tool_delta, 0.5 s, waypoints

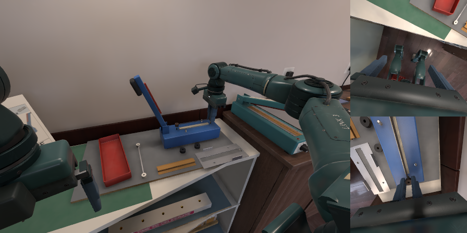R 163 347 584, 0 100 1, -30 -1 95, 15. L -183 247 113, 0 100 0, 87 0 49, 110. Base. Camera 449, 0 51 86, 100 0 0

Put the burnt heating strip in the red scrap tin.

R542452438500501503494 L500500500 B500500500
